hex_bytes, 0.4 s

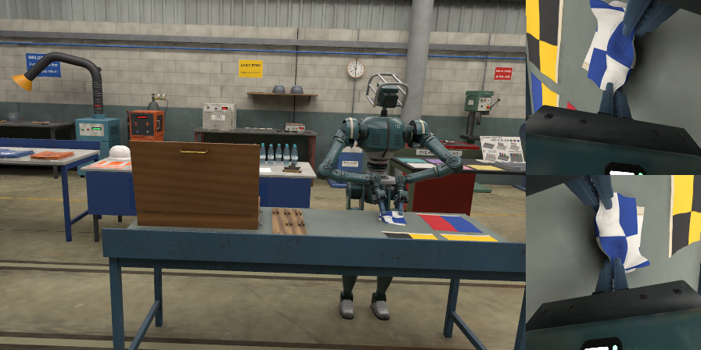R 708 643 2149, 14 80 -58, -2 -59 -81, 4. L 802 641 2142, -15 79 -59, 0 60 80, 3. Base. Camera 663, 1 20 98, 100 -3 0

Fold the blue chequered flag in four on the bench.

7FC7A97FC8467FF809F3880485D8047BC8027F6FFF800800800
